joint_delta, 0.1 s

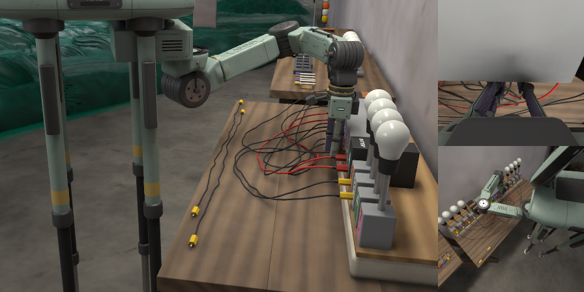R joints -19 107 81 112 -110 -92 -71, 566 -279 98, -1 0 -100, -40 -92 0, 21. Torso joints 591. Base. Camera -55 -1389 588, 25 90 -37, 97 -26 2

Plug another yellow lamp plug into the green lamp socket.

R500511479494483484501500
